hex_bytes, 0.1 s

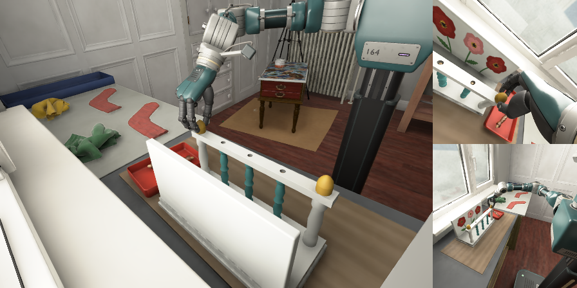R -58 276 519, 0 100 1, -71 1 -71, 19, tips 16 30 124, 24 64 126, 6 63 124, -10 41 56, -22 41 52. Base. Camera 484, -3 55 84, 100 5 0

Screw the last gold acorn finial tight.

8038037F97FC807A93F418008008008008008008008008007F48177FA800800800800800800
